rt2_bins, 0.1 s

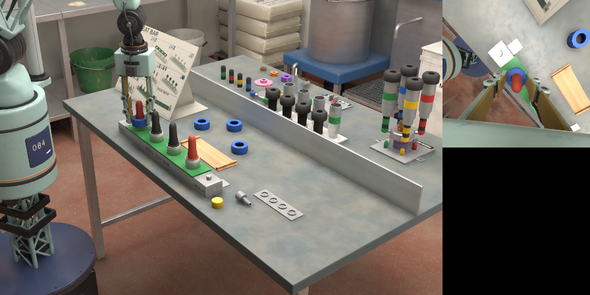R 466 152 99, 0 0 -100, 97 25 0, 55. Base. Camera 1461 -1376 939, -36 80 -47, 91 41 0

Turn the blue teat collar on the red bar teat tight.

0 128 128 128 128 127 97 181 128 128 128
